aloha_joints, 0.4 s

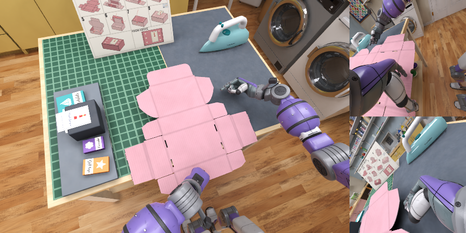R joints 36 21 -10 61 87 -48 22, 576 -153 57, 12 96 -24, 92 -20 -34, 0, tips 22 44 81, 17 48 124, 6 44 75, -10 40 66. L joints 27 55 -61 131 32 -57 12, 243 103 1, -7 10 -99, -54 83 12, 53, tips 15 0 124, 15 -93 126, 6 -44 74, -10 -40 66. Torso joints 523. Base. Camera 222 236 719, 40 -19 -90, -32 -95 6
[0.464, 0.964, -1.070, 2.293, 0.564, -0.994, 0.202, 0.56, 0.015, 0.000, 0.124, 0.015, -0.093, 0.126, 0.006, -0.044, 0.074, -0.010, -0.040, 0.066, 0.631, 0.372, -0.178, 1.059, 1.520, -0.844, 0.381, 0.00, 0.022, 0.044, 0.081, 0.017, 0.048, 0.124, 0.006, 0.044, 0.075, -0.010, 0.040, 0.066, 0.523, 0.000, 0.000, 0.000]

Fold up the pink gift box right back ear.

[0.456, 0.930, -1.087, 2.191, 0.557, -0.928, 0.159, 0.56, 0.015, 0.000, 0.124, 0.015, -0.093, 0.125, 0.006, -0.044, 0.074, -0.010, -0.040, 0.066, 0.631, 0.370, -0.179, 1.055, 1.519, -0.843, 0.375, 0.00, 0.022, 0.045, 0.081, 0.017, 0.048, 0.125, 0.006, 0.043, 0.075, -0.010, 0.040, 0.066, 0.523, 0.000, 0.000, 0.000]
